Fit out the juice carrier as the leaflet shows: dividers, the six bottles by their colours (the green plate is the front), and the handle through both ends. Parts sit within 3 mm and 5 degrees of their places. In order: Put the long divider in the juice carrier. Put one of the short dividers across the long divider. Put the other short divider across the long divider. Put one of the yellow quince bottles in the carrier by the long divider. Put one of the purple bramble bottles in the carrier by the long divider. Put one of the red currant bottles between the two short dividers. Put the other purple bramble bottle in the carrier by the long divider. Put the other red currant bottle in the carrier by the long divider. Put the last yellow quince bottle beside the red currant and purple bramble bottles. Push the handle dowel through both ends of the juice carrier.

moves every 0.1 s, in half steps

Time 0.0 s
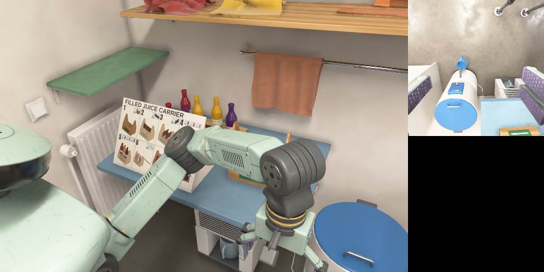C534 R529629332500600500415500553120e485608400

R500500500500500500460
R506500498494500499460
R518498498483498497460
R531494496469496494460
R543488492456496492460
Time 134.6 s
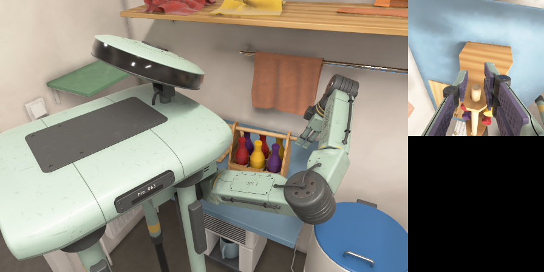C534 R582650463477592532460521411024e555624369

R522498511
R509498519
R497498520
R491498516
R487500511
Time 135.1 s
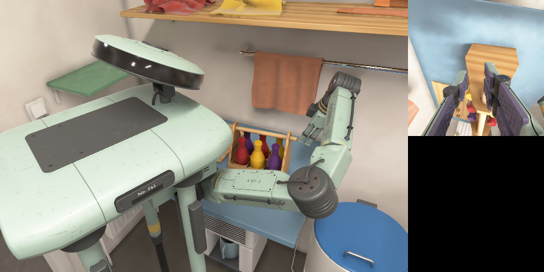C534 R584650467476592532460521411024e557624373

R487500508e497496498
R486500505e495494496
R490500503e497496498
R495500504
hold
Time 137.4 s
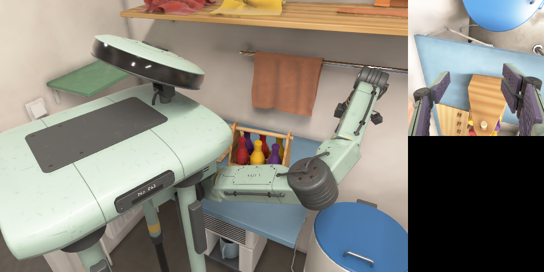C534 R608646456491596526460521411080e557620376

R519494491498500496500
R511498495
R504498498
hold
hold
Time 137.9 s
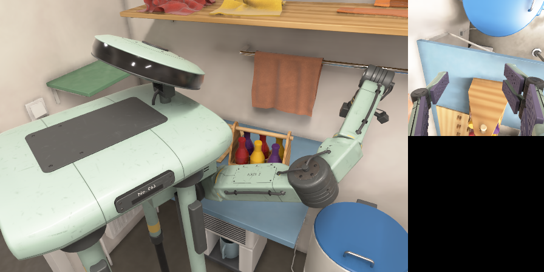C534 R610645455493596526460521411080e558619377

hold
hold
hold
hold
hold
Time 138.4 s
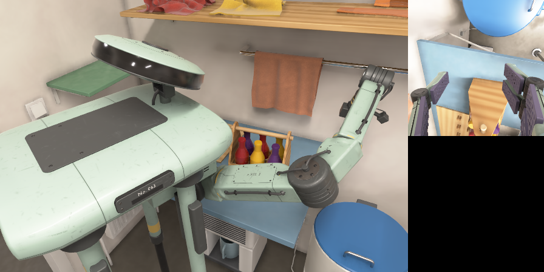C534 R610645455493596526460521411080e558619377

done
